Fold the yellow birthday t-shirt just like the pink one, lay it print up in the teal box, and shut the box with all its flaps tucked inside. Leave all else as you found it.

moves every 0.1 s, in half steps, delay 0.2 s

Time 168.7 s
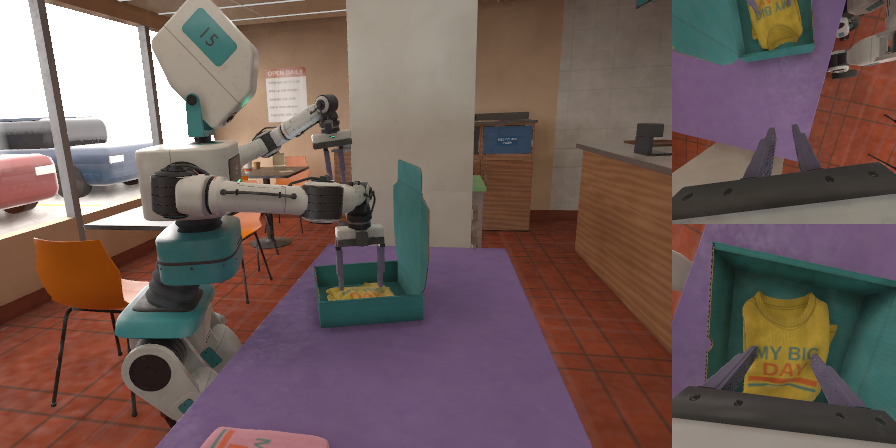C514 R512623557500600499599500515100e491546485 L498561643510599501401510487030e434527679

R500522502
R500516500
R500512500
R500510500
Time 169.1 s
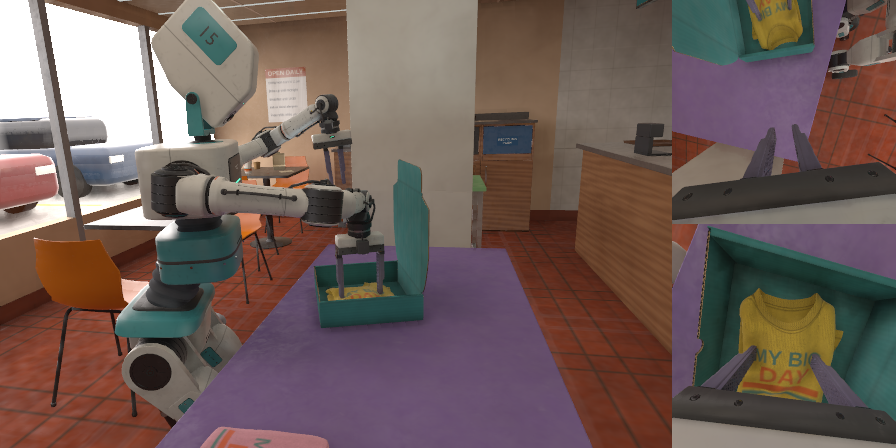C514 R512628557500600500598500520100e491548486 L498561643510599501401510487030e434527679

R500506500
R500504500
hold
hold
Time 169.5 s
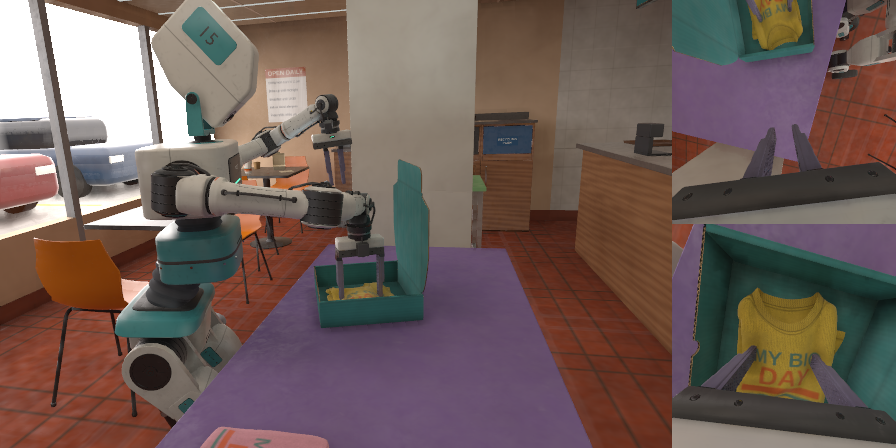C514 R512630557500600500598500520100e491549486 L498561643510599501401510487030e434527679

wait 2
R502500502500502500500
R504500506500504500500
R504502508500506500500
R502502508500508500500
R502500508500508500500
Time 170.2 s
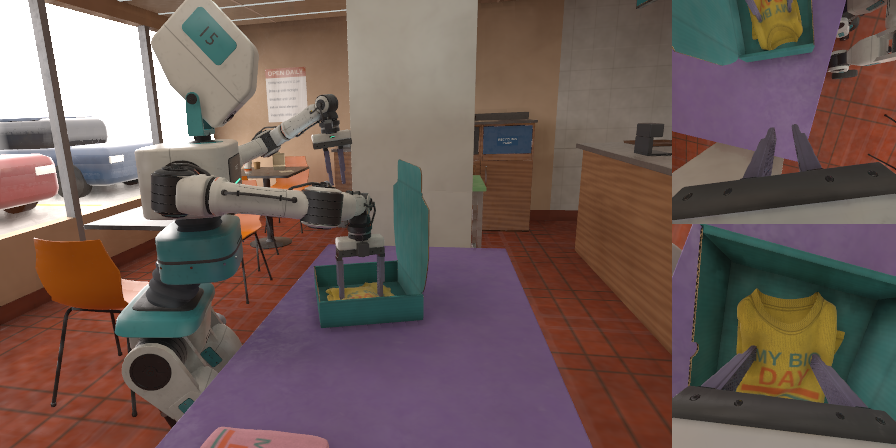C514 R513630558500600500598500518100e491549487 L498561643510599501401510487030e434527679

R504500508500506498500
R504502508500506498500
R504502508500506500500
R502502504500504500500
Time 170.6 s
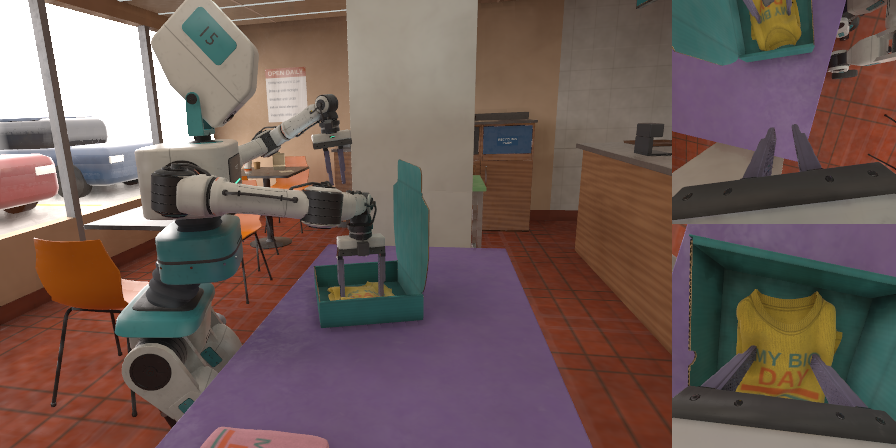C514 R513630559500600500599500513100e491550489 L498561643510599501401510487030e434527679

hold
hold
hold
hold
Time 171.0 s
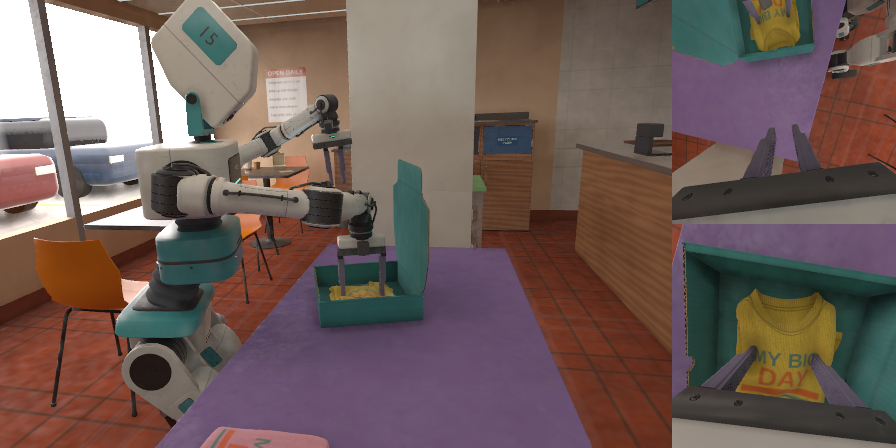C514 R514630560500600500599500510100e491550490 L498561643510599501401510487030e434527679

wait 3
R502488500500500500503
R502476500500500500504
R500476498
R500484492
R502490484
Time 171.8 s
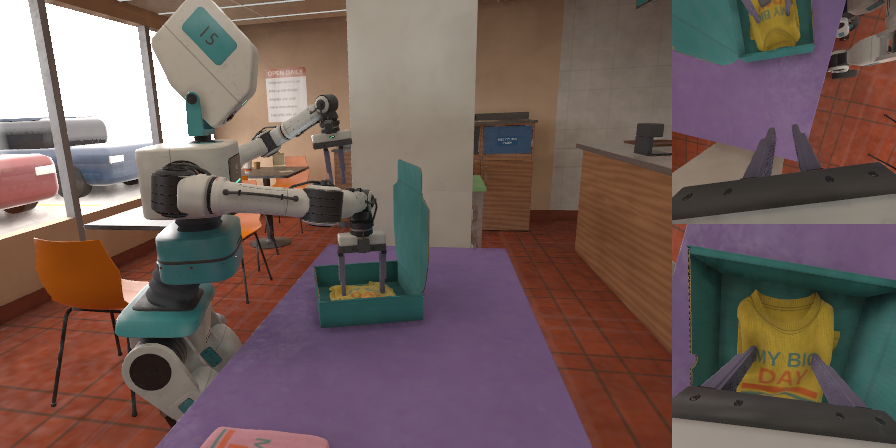C514 R514627560500600500599500510100e491548489 L498561643510599501401510487030e434527679

R504494476
R504498470
R503500466
R502502468
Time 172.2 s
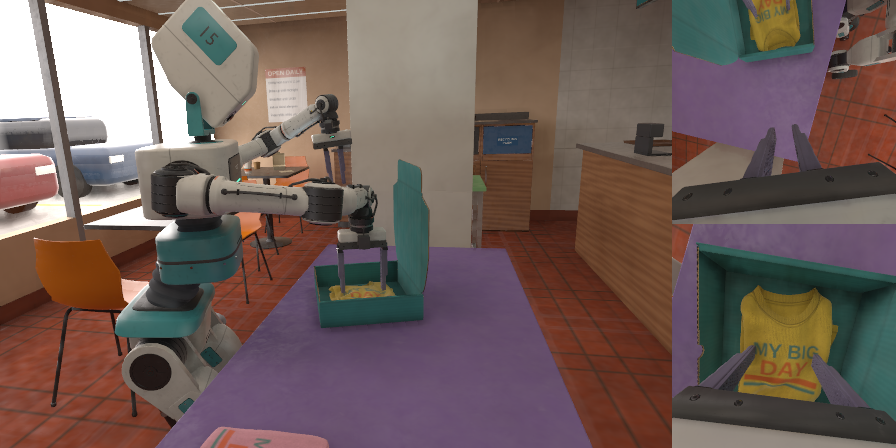C514 R514625557500600500599500510104e491547486 L498561643510599501401510487030e434527679

R502504472e498494472
R502506476
R504506478500500500500
R502506480
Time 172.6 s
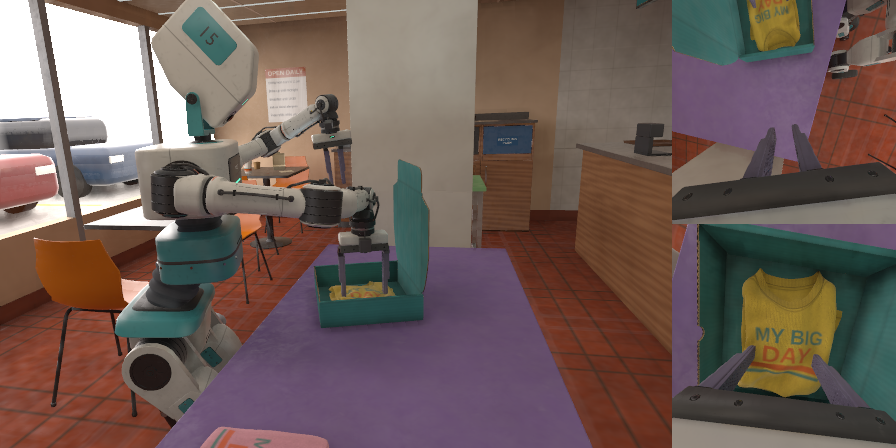C514 R515625550500600500599500510104e490547479 L498561643510599501401510487030e434527679

R502504482
R502504484
R502506486
R502506486
